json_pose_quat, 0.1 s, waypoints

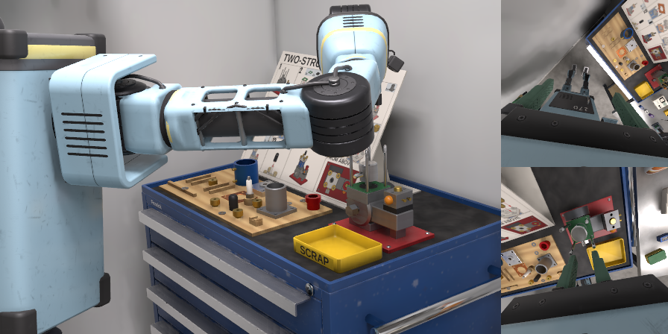R 335 -525 178, 1 0 -100, -62 -78 0, 28. L 361 -10 478, 0 0 -100, 0 -100 0, 110. Base. Camera -997 -889 558, 88 37 -29, 37 -93 -6
{"right": {"position": [0.335, -0.525, 0.178], "rotation": [0.001, -0.944, 0.330, -0.003], "gripper": 0.028}, "left": {"position": [0.361, -0.010, 0.478], "rotation": [0.001, -1.000, 0.000, -0.002], "gripper": 0.110}, "base": [0.000, 0.000, 0.000]}

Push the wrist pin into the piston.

{"right": {"position": [0.341, -0.529, 0.186], "rotation": [0.001, -0.889, 0.458, -0.003], "gripper": 0.039}, "left": {"rotation": [0.000, -1.000, 0.000, 0.000]}, "base": [-0.001, -0.001, 0.000]}
